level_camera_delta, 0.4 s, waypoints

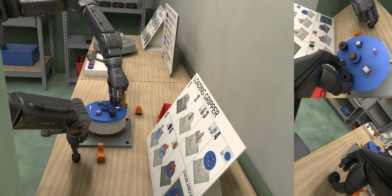R -184 542 738, 6 100 3, -25 -1 97, 33, tips 12 17 104, 20 62 105, 5 63 105, -8 34 55, -18 33 50. L -91 465 961, -8 98 17, -48 -19 86, 28, tips 13 -19 104, 20 -60 105, 5 -60 105, -8 -34 49, -18 -33 44. Base. Camera 1447, 3 43 90, 100 -7 0

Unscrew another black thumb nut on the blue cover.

R500500500500500500501t500500500i500500500m500499500r500500500l501500499 L499501500499608501481t500496500i500505500m500504500r500500507l500501506 B500500500
